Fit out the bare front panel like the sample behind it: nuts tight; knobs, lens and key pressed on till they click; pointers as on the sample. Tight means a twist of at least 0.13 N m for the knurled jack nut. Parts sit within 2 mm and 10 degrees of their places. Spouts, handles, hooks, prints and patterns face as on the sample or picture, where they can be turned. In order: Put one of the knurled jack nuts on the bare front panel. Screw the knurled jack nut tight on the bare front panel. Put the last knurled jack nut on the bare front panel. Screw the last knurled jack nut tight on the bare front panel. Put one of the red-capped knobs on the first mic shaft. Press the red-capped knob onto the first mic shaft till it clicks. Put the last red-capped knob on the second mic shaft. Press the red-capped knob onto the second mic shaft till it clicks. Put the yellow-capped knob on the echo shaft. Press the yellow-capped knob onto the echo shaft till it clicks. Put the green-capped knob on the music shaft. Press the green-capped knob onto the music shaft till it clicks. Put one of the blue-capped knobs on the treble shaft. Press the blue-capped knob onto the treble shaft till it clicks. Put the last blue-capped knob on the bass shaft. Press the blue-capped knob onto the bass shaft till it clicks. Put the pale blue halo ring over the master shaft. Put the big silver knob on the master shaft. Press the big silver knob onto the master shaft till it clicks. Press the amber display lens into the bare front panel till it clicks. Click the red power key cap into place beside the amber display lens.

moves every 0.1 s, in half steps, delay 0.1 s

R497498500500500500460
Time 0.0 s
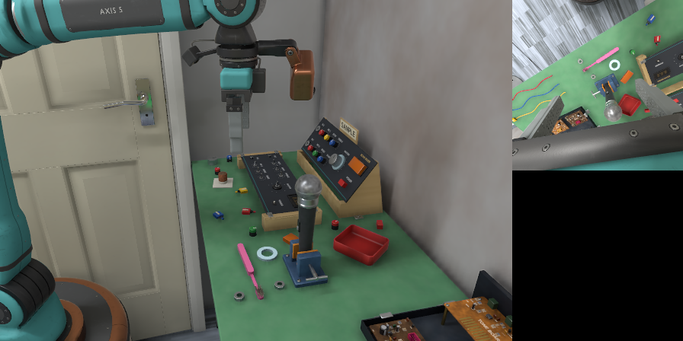C526 R497566416500600500507500600110

R496496492500496500460
R495492476500492500460
R494502462500482500460
R494522452500470500473
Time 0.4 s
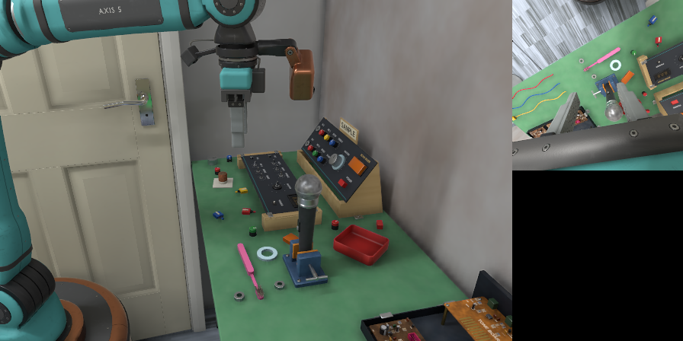C526 R496565413500600500503500600036

R492546451500460500500
R493562457500454500500
R494570462500452500500
R493572470500452500500
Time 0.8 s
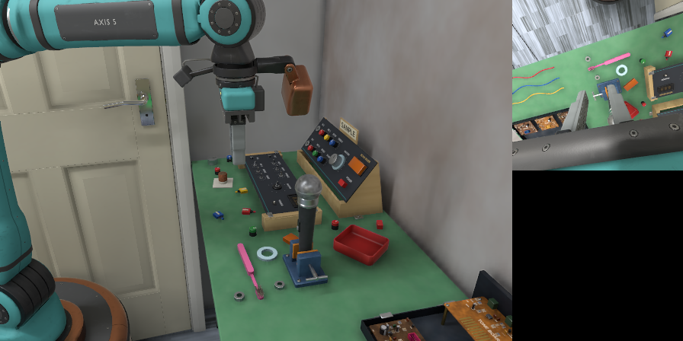C526 R496574406500600500479500598030

R495576474500452500500
R494578478498452499500
R496578482498452499500
R495578484500454500500
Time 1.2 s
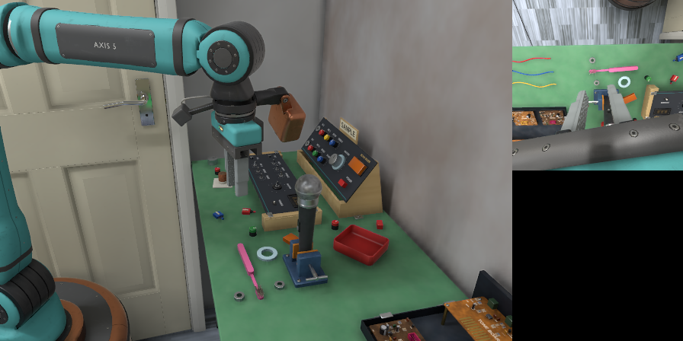C526 R495587402500600500453500588030

R495578486500454500500
R497580488500454500500
R497580490500452500500
R496580492500452500500
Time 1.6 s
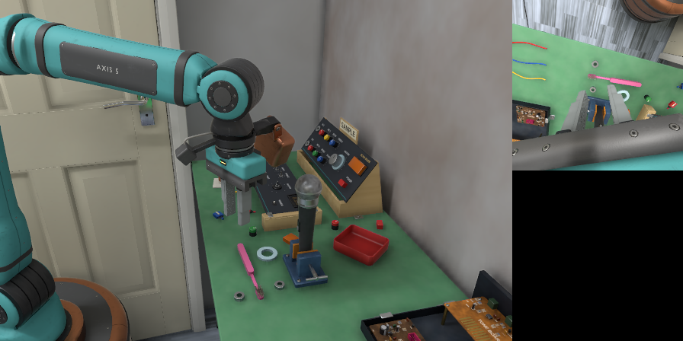C526 R495599400500600500434500575030

R498586493500458500500
R496594495500468500500
R498606496500480500500
R498616496
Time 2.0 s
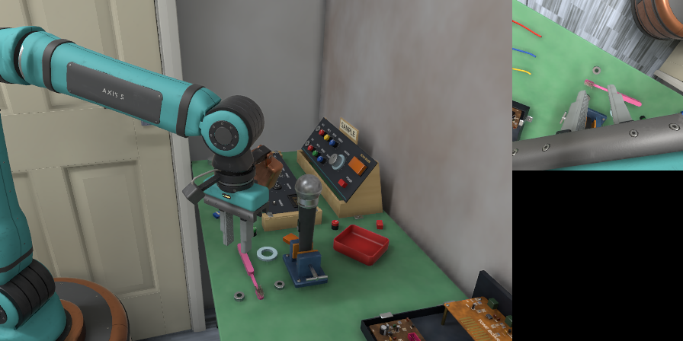C526 R495616398499600500418500557030

R497610498
R498592499
R497562500
R497532500
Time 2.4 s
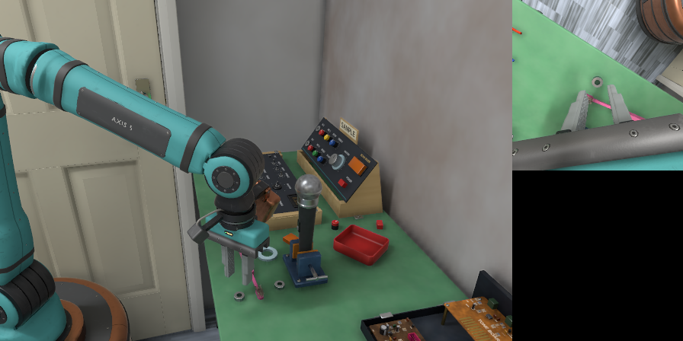C526 R495632398499600500417500556030

hold
hold
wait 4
R496496502
hold
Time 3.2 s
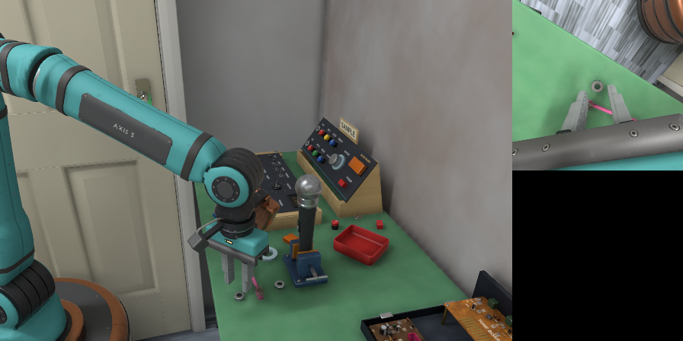C526 R494634398500600500417500556030

hold
R499496502
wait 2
R499508502
R499520502
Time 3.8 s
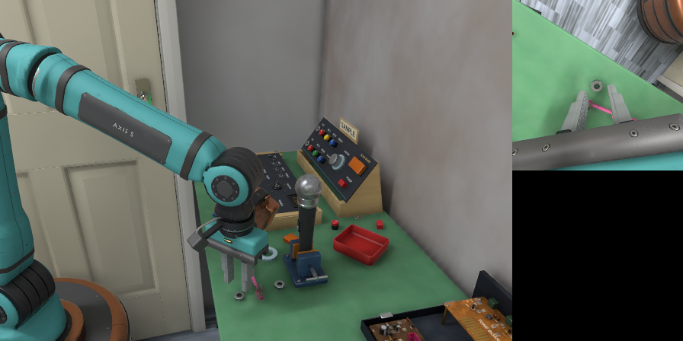C526 R494634398500600500417500556030

R500534500
R500538500
R500534500
R499524502
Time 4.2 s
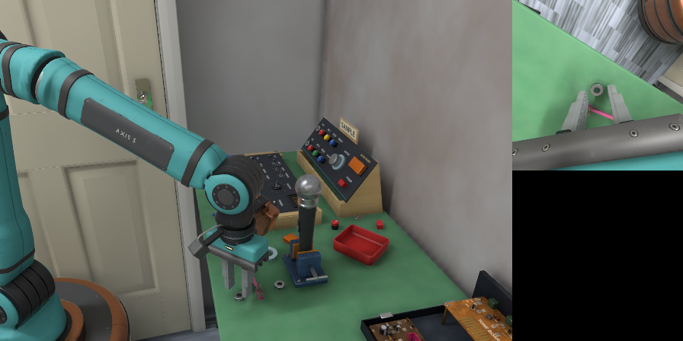C526 R494639398500600500417500556030

R499514502
hold
hold
R499498502501500498469
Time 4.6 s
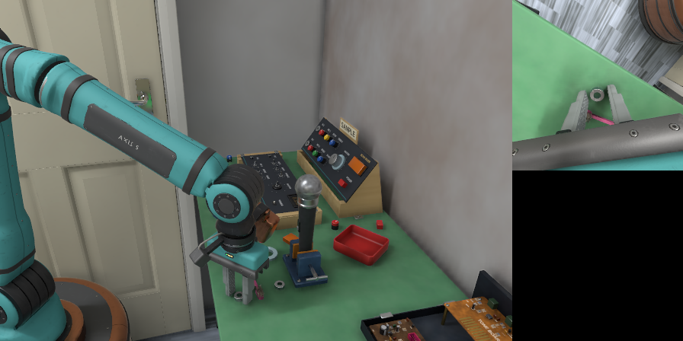C526 R495642398500600500417500556030

hold
hold
hold
hold
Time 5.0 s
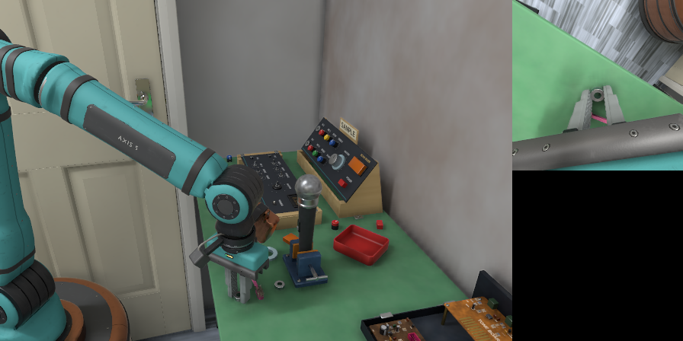C526 R495642398500600501417500556019

hold
R501474506500496500500
R501450516500490500500
R503428542498476499500
R506424570498464499500
R511428597500454500500
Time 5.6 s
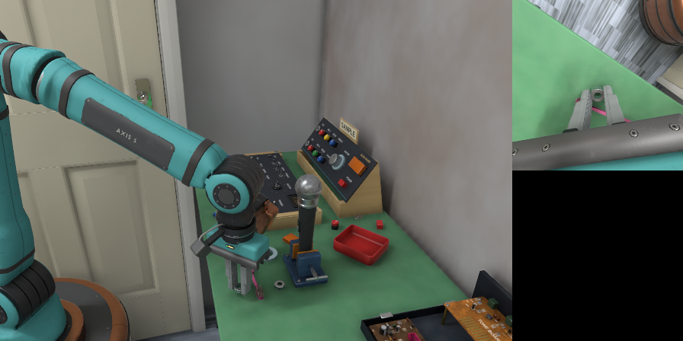C526 R495637400500600500414500551019

R512440613500450500500
R513452621500450500500
R513460624500450500500
R512466625502450501500
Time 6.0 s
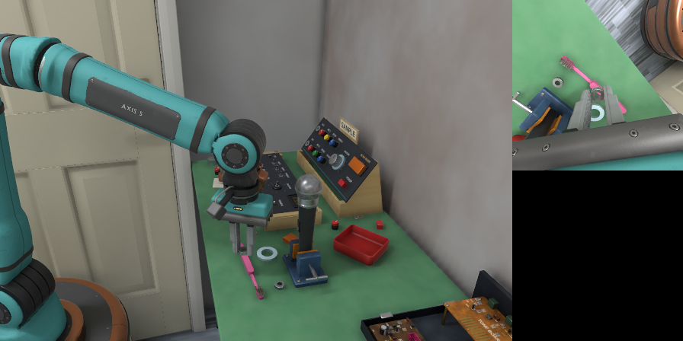C526 R498625420500600499403501523019

R512472625502450501500
R513476628502448501500
R514480629501448498500
R514482629501450498500
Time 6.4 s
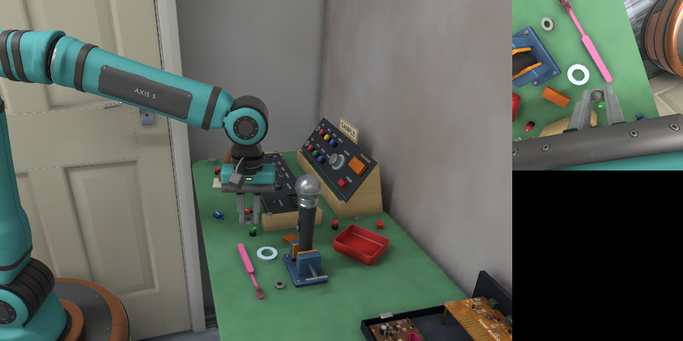C526 R500621440500600499400500494019

R513484628503450500500
R514486627502450501500
R515490628502450501500
R514492629500450500500
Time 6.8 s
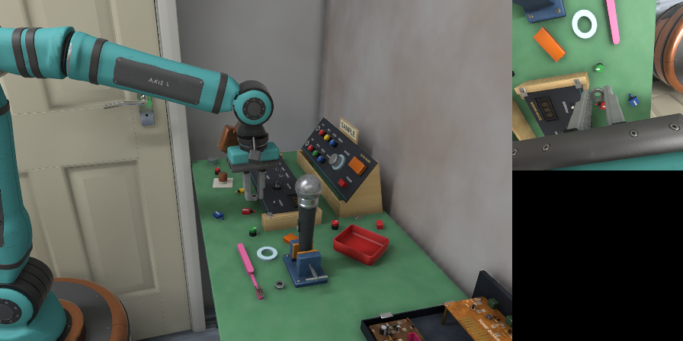C526 R502619459500600500405500469019

R514492629501450498500
R513494628501448498500
R514496627502448501500
R515498628502450501500
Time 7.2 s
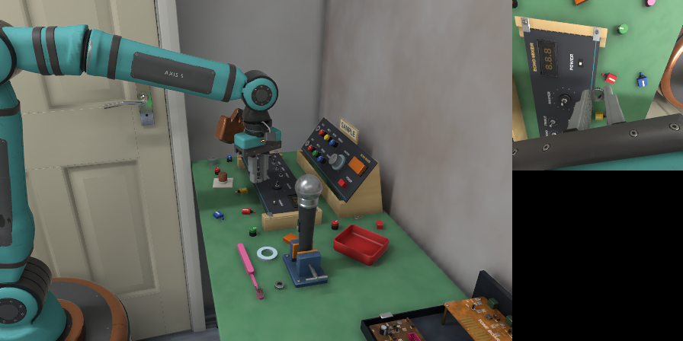C526 R505618480501600499417500444019

R514500627502450501500
R513502628500450500500
R514504627501450498500
R514506627501450498500
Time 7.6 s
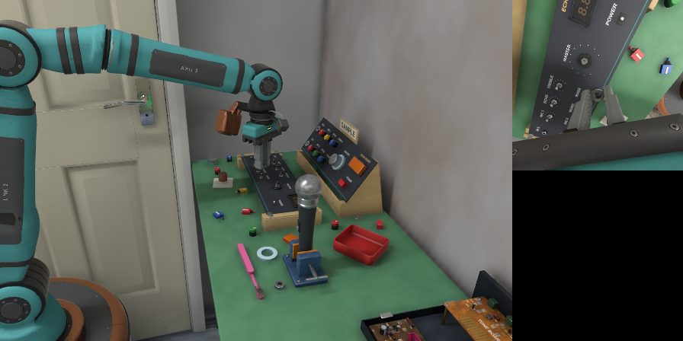C526 R508618504500600499440499420019

R514508627503450500500
R514512627502448501500
R514516627502448501500
R513522624500450500500
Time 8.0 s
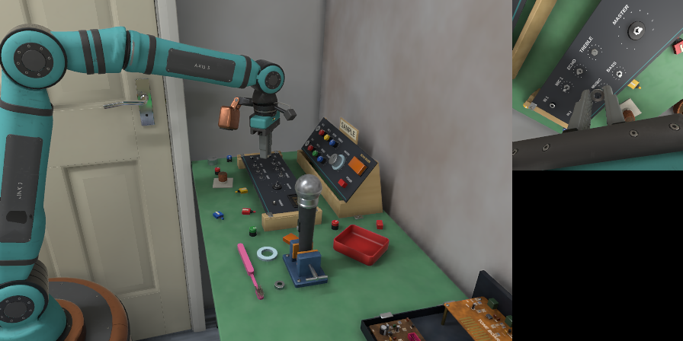C526 R511620525500600500465500406019

R513530618501452498500
R509538597501458498500
R506540570501464498500
R502530540
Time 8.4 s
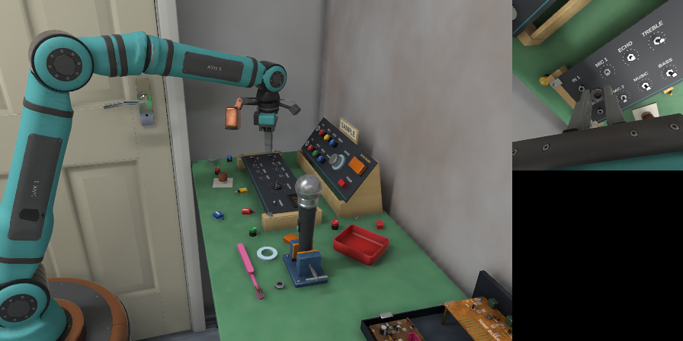C526 R513626543500600500491500400019

R499514517502488501500
hold
hold
hold
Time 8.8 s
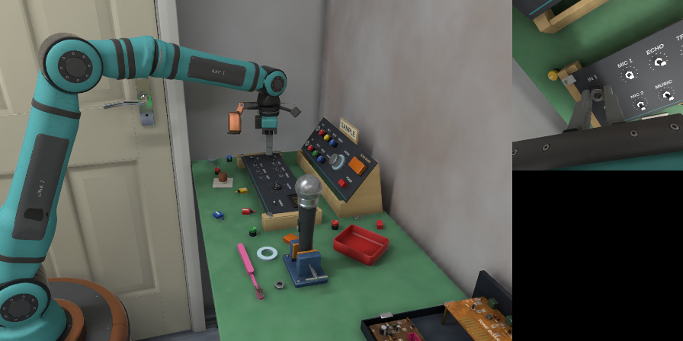C526 R514629547500600500499500400019

hold
hold
hold
R498496496
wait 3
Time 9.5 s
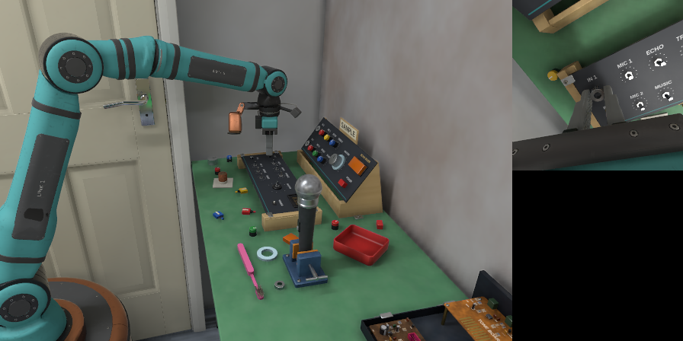C526 R514629546500600500499500400019

hold
R500502500
R500506500
R500512500
R500512500
R498508499
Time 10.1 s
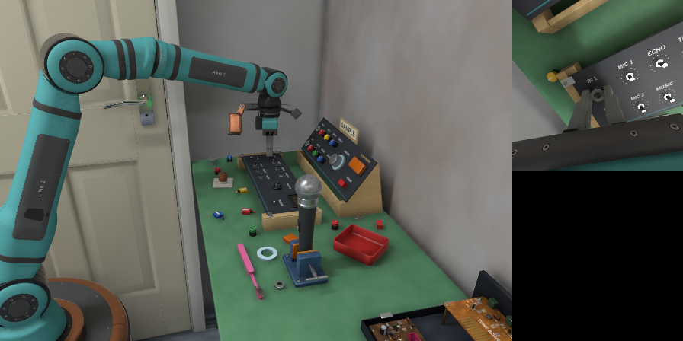C526 R514631547500600500499500400019

hold
hold
hold
hold
R498498499498546499500
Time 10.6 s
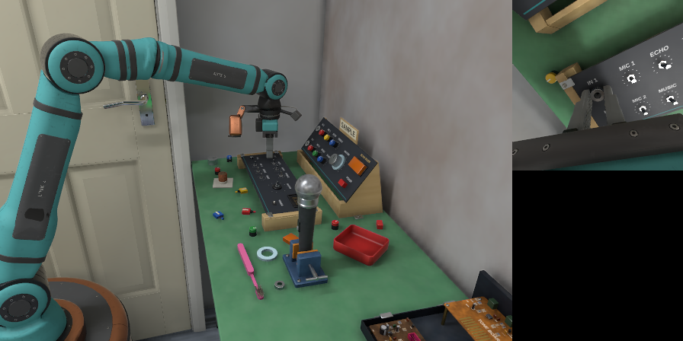C526 R514632547500600500499500400019

R498498499498590499500
R498498499501626498500
R498498499501638498500
R498498499501642498500
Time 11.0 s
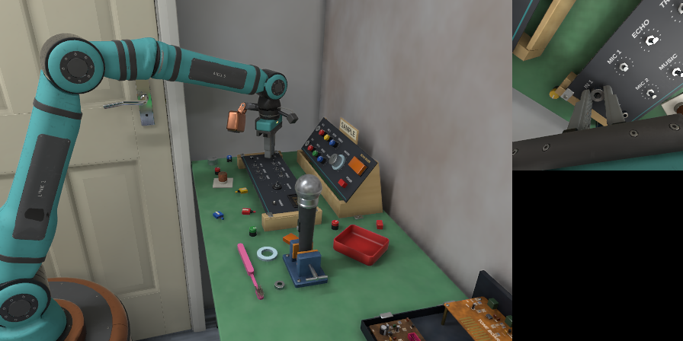C526 R514632547500600500444500417019

R498498499501642498500
R498498499501642498500
R498498499501642498500
R498498499501642498500
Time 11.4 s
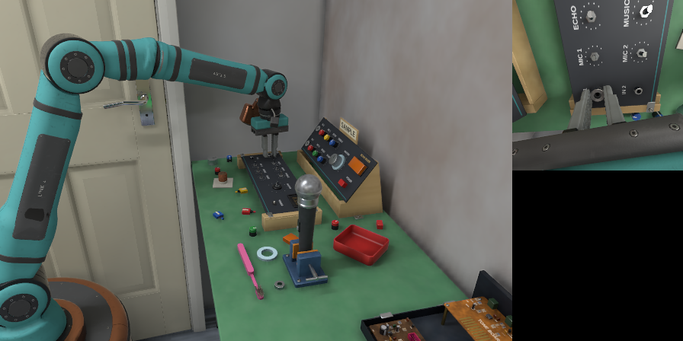C526 R514632547500600500403500474019

R498498499501644498500
R498498499501644498500
R498498499501644498500
R498498499501642498500
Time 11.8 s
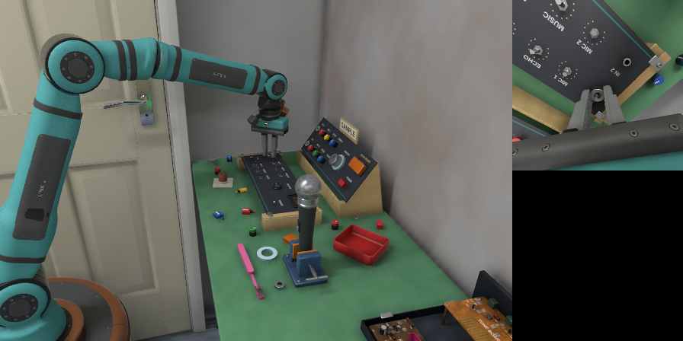C526 R514632547500600500421500561019

R498498499500642500500
R498498499500642500500
R498498499500642500500
R498498499498642499500
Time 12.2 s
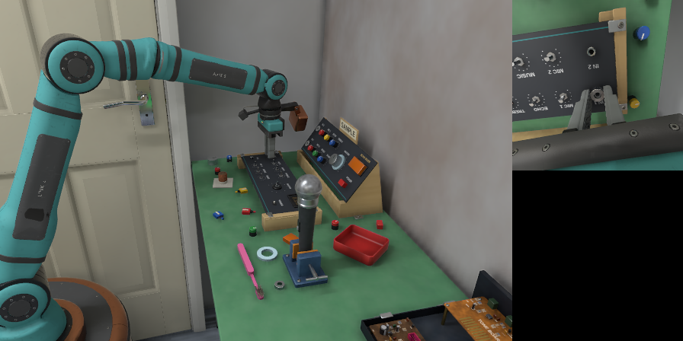C526 R514632547500600500479500598019

R498498499498644499500
R498498499500644500500
R498498499500644500500
R498496499500642500500
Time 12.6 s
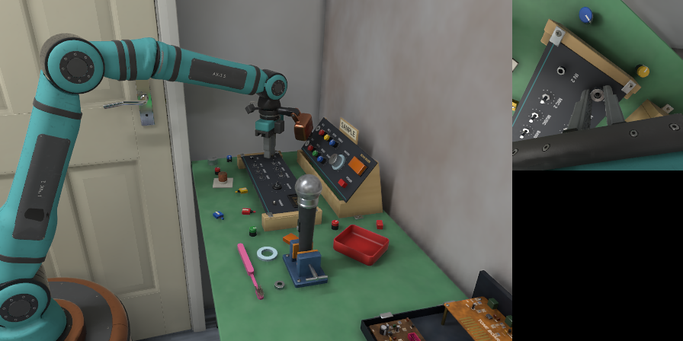C526 R514632547500600500565500576019

R498496499500642500500
R498496499500642500500
R498496499500640500500
R498496499500630500500
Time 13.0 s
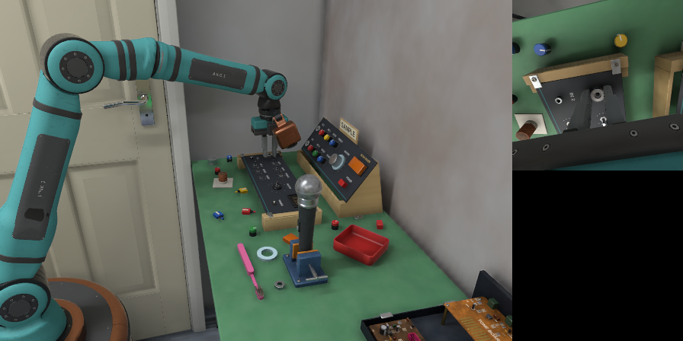C526 R514632547500600500600500505019

R498496499500612500500
R498496499500574500500
R498496499500540500500
hold
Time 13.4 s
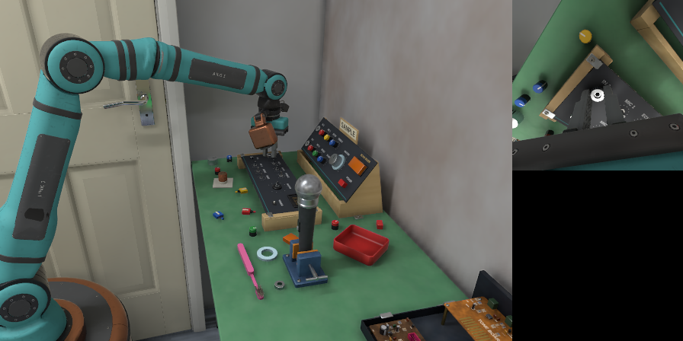C526 R514632547500600500590500457019

hold
hold
hold
R498496499500500500510
R498496499500500500507
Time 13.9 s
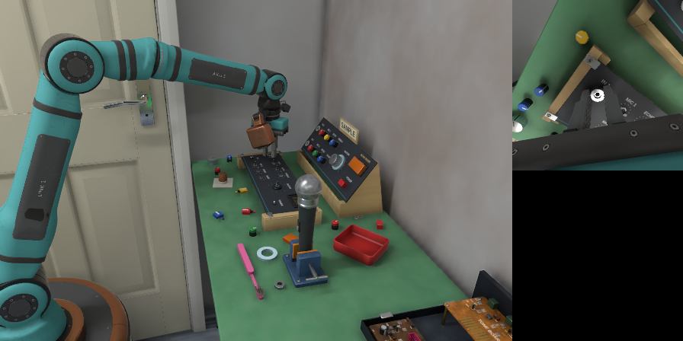C526 R514632547500600500589500455023

hold
hold
R498498499500474500500
R498498499500430500500
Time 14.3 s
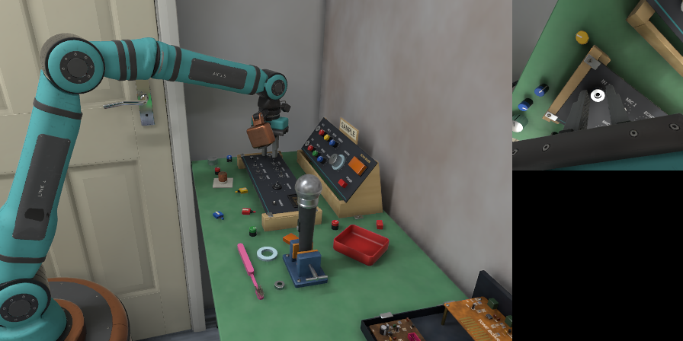C526 R514632547500600500590500457026

R498498499500390500500
R498496499500368500500
R497496498500360500500
R497496498500356500500
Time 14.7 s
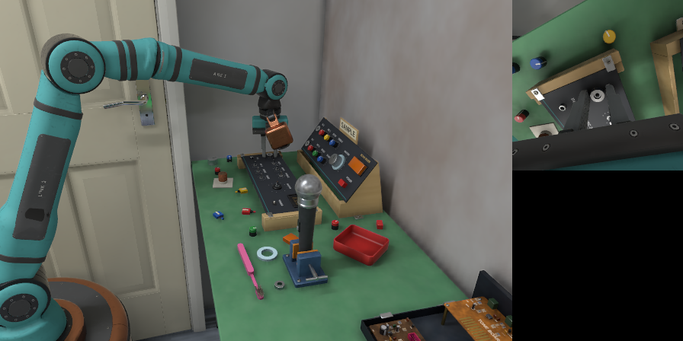C526 R514632547500600500599500513026

R497496498501354498500
R498496499501354498500
R498496499501356498500
R500496497500356500500
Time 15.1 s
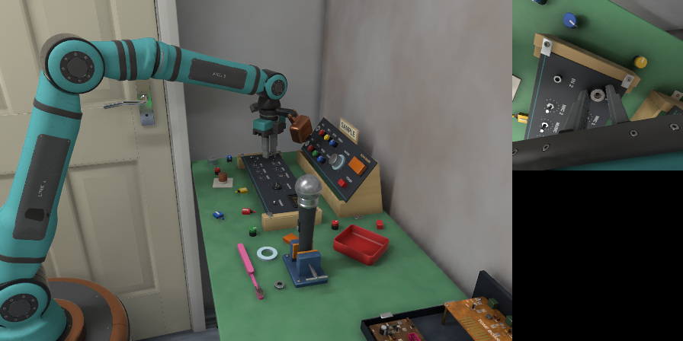C526 R514632547500600500549500587026

R500498497500356500500
R498498499500356500500
R498496499500356500500
R498496499500356500500
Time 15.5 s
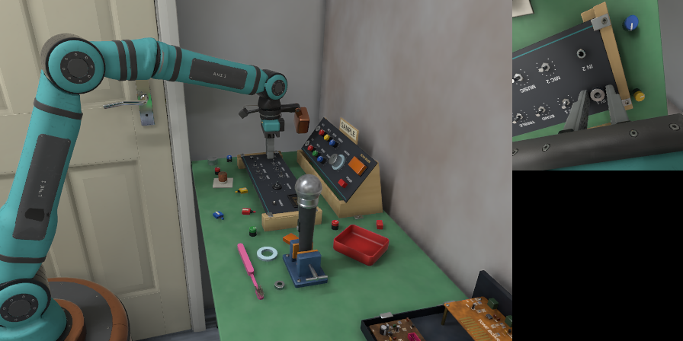C526 R514632547500600500480500598026

R497496498500356500500
R497496498500354500500
R497496498502354501500
R498496499502356501500
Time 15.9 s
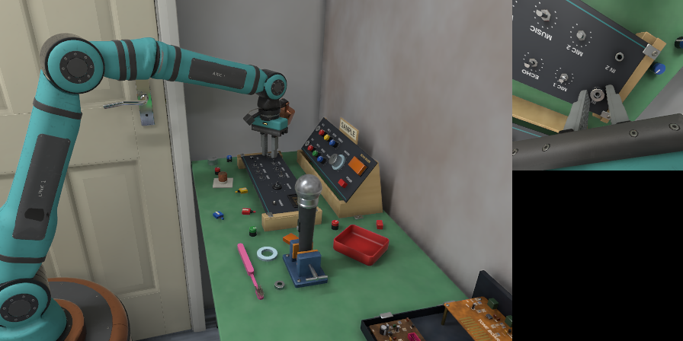C526 R514632547501600499414501552026

R500498497500356500500
R498498499500356500500
R498498499500356500500
R498496499499356502500
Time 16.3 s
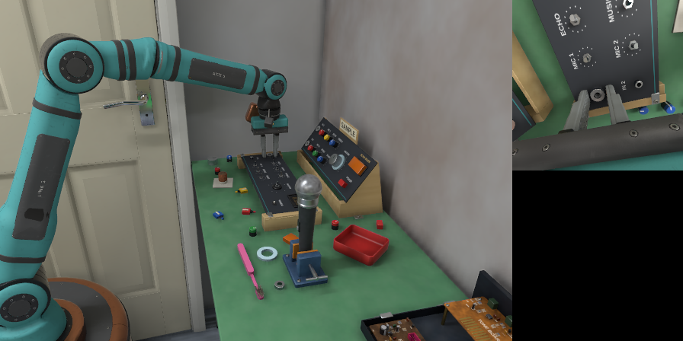C526 R514632547501600500407501463026

R498496499499356502500
R498496499500354500500
R498496499500354500500
R498496499500356500500
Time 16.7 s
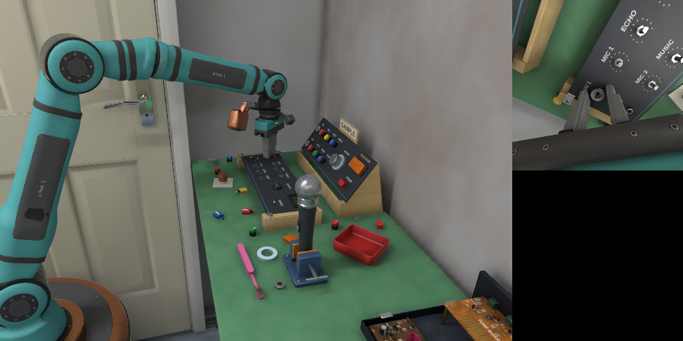C526 R514632547500600500455500411026

R498498499500372500500
R498498499500400500500
R498498499498434499500
hold
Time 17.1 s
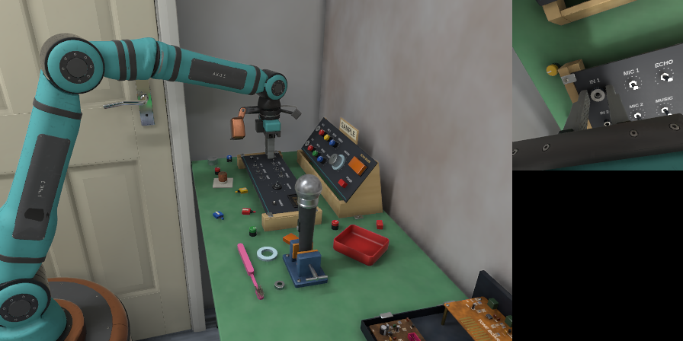C526 R514632547500600501522501403026

hold
hold
R497496498500500500474
hold
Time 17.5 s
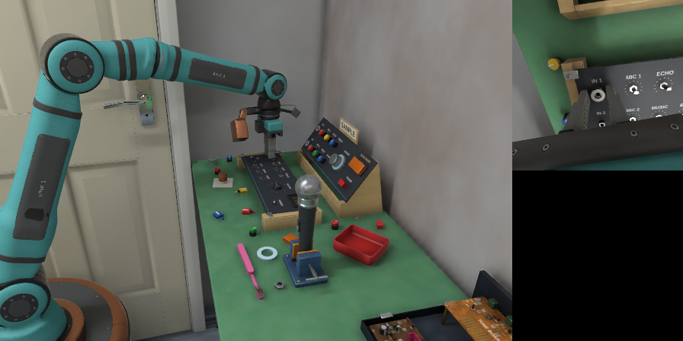C526 R514632547501600500532500405024

hold
hold
R497496498500524500500
R498496499500566500500
R498496499502606501500
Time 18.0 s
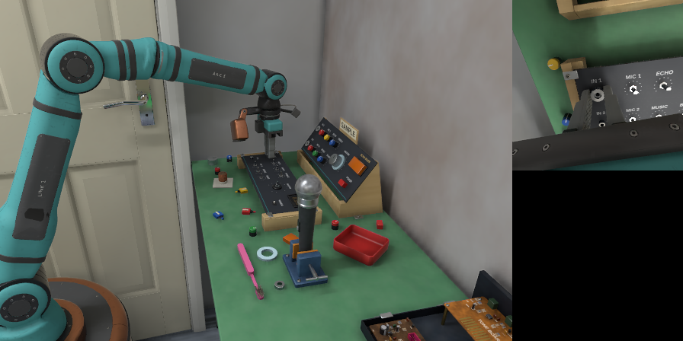C526 R514632547501600500526500403019

R498496499502630501500
R498496499500638500500
R498496499500640500500
R498496499501640498500
